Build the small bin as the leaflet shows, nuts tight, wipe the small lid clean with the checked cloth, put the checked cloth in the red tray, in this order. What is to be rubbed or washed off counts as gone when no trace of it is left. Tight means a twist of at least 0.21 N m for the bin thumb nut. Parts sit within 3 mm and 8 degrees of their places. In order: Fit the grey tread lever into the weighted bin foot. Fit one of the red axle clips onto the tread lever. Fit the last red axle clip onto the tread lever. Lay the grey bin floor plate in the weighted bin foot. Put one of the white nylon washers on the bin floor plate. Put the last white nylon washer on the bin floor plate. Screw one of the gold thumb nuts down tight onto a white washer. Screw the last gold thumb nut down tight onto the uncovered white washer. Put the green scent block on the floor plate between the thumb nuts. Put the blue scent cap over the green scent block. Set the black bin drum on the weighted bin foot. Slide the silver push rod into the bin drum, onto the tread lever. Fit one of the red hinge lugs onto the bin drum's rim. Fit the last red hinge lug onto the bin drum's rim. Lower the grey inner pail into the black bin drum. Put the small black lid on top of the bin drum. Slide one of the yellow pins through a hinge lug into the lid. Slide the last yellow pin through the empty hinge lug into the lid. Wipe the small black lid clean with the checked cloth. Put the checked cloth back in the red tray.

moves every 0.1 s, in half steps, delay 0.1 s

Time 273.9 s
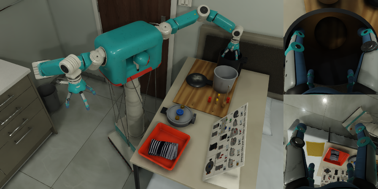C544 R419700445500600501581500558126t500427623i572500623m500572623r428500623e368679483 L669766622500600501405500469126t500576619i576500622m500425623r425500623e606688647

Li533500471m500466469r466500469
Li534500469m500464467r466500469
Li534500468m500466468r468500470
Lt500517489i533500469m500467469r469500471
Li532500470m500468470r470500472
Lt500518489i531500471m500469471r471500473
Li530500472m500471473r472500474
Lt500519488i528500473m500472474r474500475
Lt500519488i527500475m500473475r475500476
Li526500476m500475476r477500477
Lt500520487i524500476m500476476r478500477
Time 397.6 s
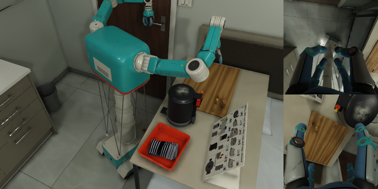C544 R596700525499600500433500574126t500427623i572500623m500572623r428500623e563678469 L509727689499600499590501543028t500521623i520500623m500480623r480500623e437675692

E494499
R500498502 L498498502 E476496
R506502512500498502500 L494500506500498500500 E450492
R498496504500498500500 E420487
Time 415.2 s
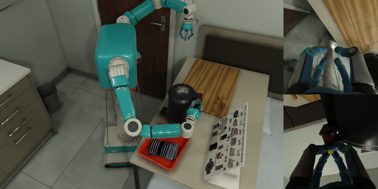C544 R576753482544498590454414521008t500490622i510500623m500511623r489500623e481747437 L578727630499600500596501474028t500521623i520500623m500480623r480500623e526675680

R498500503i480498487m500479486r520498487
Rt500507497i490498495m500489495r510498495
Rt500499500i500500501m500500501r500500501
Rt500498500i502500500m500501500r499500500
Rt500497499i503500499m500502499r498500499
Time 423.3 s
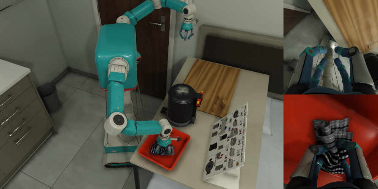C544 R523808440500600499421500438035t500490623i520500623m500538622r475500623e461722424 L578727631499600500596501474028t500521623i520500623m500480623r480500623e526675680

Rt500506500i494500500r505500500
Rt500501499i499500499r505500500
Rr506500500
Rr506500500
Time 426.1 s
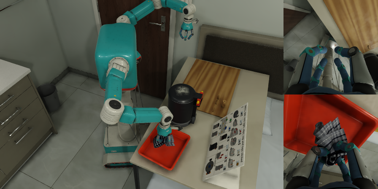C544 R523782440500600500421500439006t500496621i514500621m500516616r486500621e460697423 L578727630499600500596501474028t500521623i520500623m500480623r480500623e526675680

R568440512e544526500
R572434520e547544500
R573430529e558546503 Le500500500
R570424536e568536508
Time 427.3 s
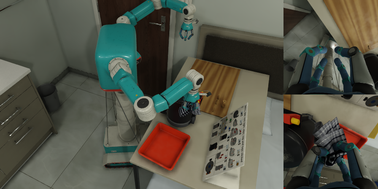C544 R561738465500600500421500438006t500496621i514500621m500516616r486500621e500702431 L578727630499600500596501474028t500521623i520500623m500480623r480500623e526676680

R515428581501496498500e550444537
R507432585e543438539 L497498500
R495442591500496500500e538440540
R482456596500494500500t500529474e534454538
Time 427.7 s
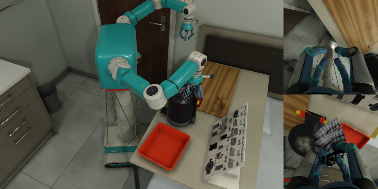C544 R566723482500600500423500437006t500496621i514500621m500516616r486500621e511689439 L578727630499600500596501474028t500521623i520500623m500480623r480500623e526676680

R465488591501494498500e524472528
R455524581501496498500e517490517
R460552555500496500500
R473564530500496500500
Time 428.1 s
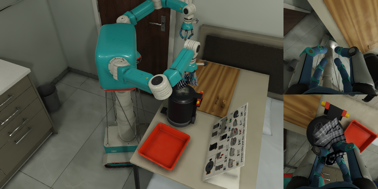C544 R560720502500600500425500434006t500497621i514500621m500516616r486500621e517682445 L578727631499600500596501474028t500521623i520500623m500480623r480500623e526676680

R486546512i461500465
hold
R497498500
hold
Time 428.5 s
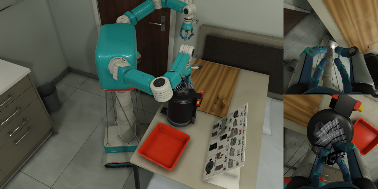C544 R556730506500600500426500432006t500497621i514500621m500516616r486500621e518686445 L578727630499600500596501474028t500521623i520500623m500480623r480500623e526676680

hold
R498510499
R500530500
R500544500
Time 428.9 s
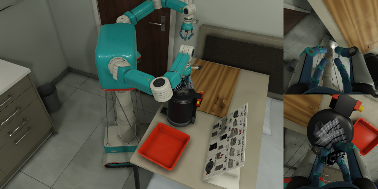C544 R556731506500600500426500432006t500497621i514500621m500516616r486500621e518686445 L578727630499600500596501474028t500521623i520500623m500480623r480500623e526676680

R500546500
R500540500
R500528500
R497520500
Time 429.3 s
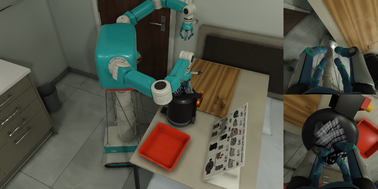C544 R557741506500600500426500432006t500497621i514500621m500516616r486500621e518691445 L578727630499600500596501474028t500521623i520500623m500480623r480500623e526676680

R497514500
R497510500
hold
hold
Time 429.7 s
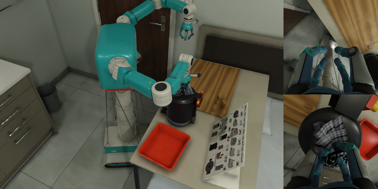C544 R557745506500600500426500432006t500497621i514500621m500516616r486500621e518693444 L578727630499600500596501474028t500521623i520500623m500480623r480500623e526676680

hold
R498500499
R498502499
hold
hold
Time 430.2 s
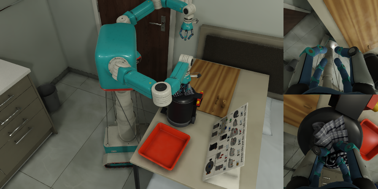C544 R557745506500600500426500432006t500497621i514500621m500516616r486500621e518693444 L578727630499600500596501474028t500521623i520500623m500480623r480500623e526676680

hold
R499500502
R499502502
hold
R498500499
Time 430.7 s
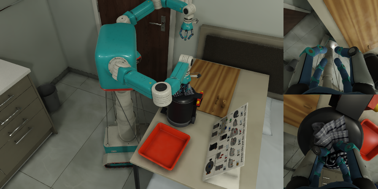C544 R557746506500600500426500432006t500497621i514500621m500516616r486500621e518693444 L578727630499600500596501474028t500521623i520500623m500480623r480500623e526676680

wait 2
R488500496
R479500492
R489500485
R505500479
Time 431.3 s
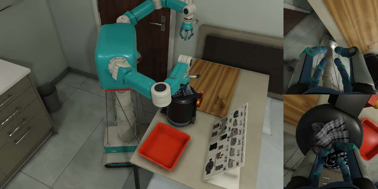C544 R554746505500600500426500432006t500497621i514500621m500516616r486500621e516693443 L578727631499600500596501474028t500521623i520500623m500480623r480500623e526676680

R521500485
R529500494
R529500511
R524500528
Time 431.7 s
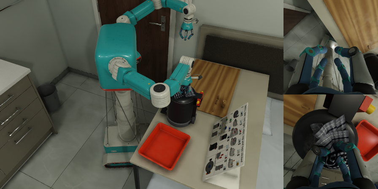C544 R558746502500600500426500432006t500497621i514500621m500516616r486500621e517693443 L578727630499600500596501474028t500521623i520500623m500480623r480500623e526676680

R509500539
R489500542
R466500532
R450500518
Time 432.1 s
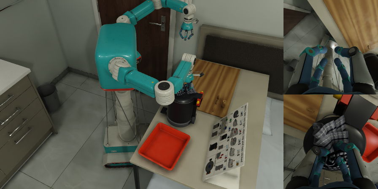C544 R561746509500600500426500432006t500497621i514500621m500516616r486500621e522694448 L578727631499600500596501474028t500521623i520500623m500480623r480500623e526676680

R446502493
R451502469
R469502450e454486461
R494502441
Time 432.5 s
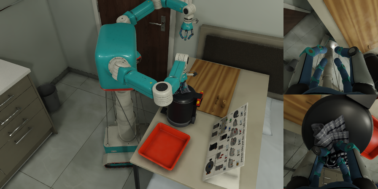C544 R551746509501600500426500432006t500497621i514500621m500516616r486500621e518694444 L578727631499600500596501474028t500521623i520500623m500480623r480500623e526676680

R521500448
R540502462
R552502483
R555500506
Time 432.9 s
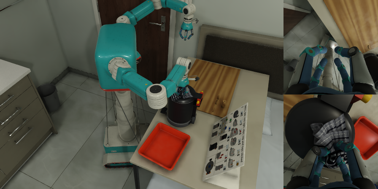C544 R554746499501600500426500432006t500497621i514500621m500516616r486500621e512692439 L578726630499600500596501474028t500521623i520500623m500480623r480500623e526676680

R546500529
R533500544
R510500554
R489500556
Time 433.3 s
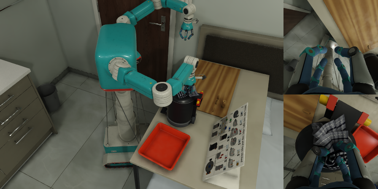C544 R564746504500600500426500432006t500497621i514500621m500515616r486500621e520694446 L578727630499600500596501474028t500521623i520500623m500480623r480500623e526676680

R465500544
R449502529
R442502507
R442502485
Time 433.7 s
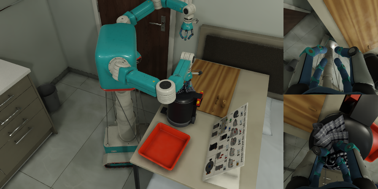C544 R558746513501600500426500432006t500497621i514500621m500515616r486500621e524695449 L578727631499600500596501474028t500521623i520500623m500480623r480500623e526676680

R453502463
R467502454
R482502467
hold
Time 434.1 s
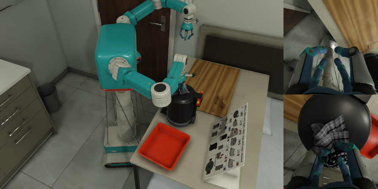C544 R549746507501600500426501432006t500497621i514500621m500515616r486500621e516693442 L578727630499600500596501474028t500521623i520500623m500480623r480500623e526676680

hold
hold
R497468498
R497436498
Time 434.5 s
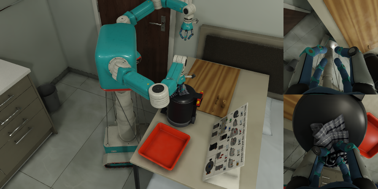C544 R549746506501600500426500432006t500497621i514500621m500515616r486500621e515693441 L578727631499600500596501474028t500521623i520500623m500480623r480500623e526676680

R498418499e495458504
R496418495500502500500
R488430469500510500500
R479446440500520500500
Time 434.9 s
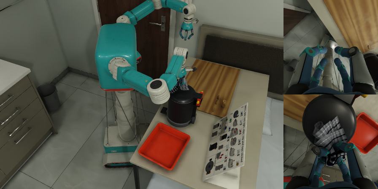C544 R548731505500600500426500433006t500497621i514500621m500515616r486500621e514685442 L578726631499600500596501474028t500521623i520500623m500480623r480500623e526676680

R473466418500524500500
R470482409500522500500
R469494403499522502500
R472500406500522500500
